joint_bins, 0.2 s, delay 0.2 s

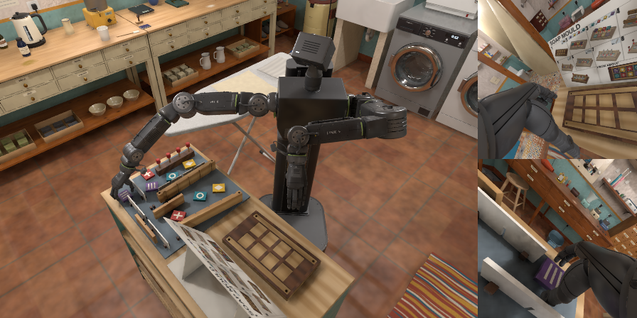R joints 35 93 -73 55 119 -25 -4, 332 -782 857, 0 0 -100, 73 -68 0, 56, tips 13 5 105, 20 74 105, 5 73 105, -9 34 56, -18 33 50. L joints 117 6 -100 97 79 -81 93, 488 -92 1093, 0 0 -100, -100 0 0, 81, tips 13 10 103, 18 -89 104, 3 -90 105, -11 -90 102, -24 -88 86. Torso joints 705. Base. Camera 1194 -193 1936, -72 -7 -70, -8 100 -2

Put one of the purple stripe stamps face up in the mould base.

128 128 128 127 128 128 127 159 128 131 128 128 125 128 128 125 128 128 128 128 128 128 128 128 128 128 128 128 128 128 255 128 128 128 128 128 128 128 128 128 128 128 128 128 128 128 128 128 128 128
